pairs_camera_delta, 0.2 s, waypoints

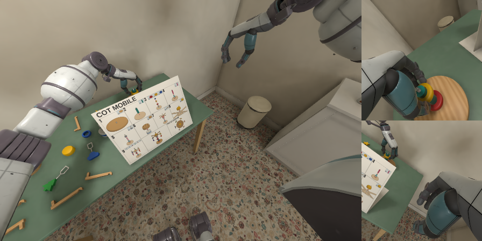R 224 -256 515, 0 59 81, -68 -60 43, 38, tips 21 29 153, 34 87 154, 9 87 154. L -305 -195 789, 0 57 82, -77 52 -37, 42, tips 20 -26 153, 34 -88 155, 9 -88 154. Base. Head -20 54. Camera 629, 0 -59 -81

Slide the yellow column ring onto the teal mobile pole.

R: position x=+0 y=+0 z=+0 thumb thumb_x=+0 thumb_y=+0 thumb_z=+0 index index_x=+0 index_y=+0 index_z=+0 middle middle_x=+1 middle_y=+0 middle_z=+0 | L: position x=+0 y=+20 z=+28 rotation rx=-0.3 ry=+0.0 rz=-0.1 grip=-15 thumb thumb_x=+3 thumb_y=-33 thumb_z=-9 index index_x=-2 index_y=+17 index_z=-4 middle middle_x=+0 middle_y=+15 middle_z=-5 | base forward=+0 left=+0 turn_left=+0.0
